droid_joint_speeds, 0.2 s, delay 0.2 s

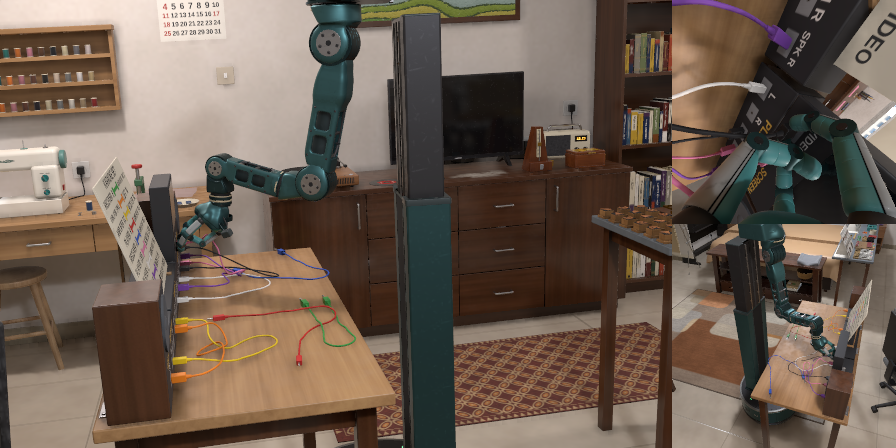R joints 20 5 101 0 -101 -26, 501 -133 118, 71 5 -70, 70 8 71, 27, tips 0 30 106, 14 8 148, -17 10 149. Torso joints 792. Base. Camera 186 1847 628, -5 -97 -23, -100 6 -5

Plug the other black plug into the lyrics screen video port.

[0.07, -0.10, 0.16, 0.01, -0.05, -0.06, 0.92, 0.000, 0.000, 0.000, 0.000, 0.000, 0.000, 0.000, 0.000, 0.000, 0.000, 0.002, 0.000, 0.00]
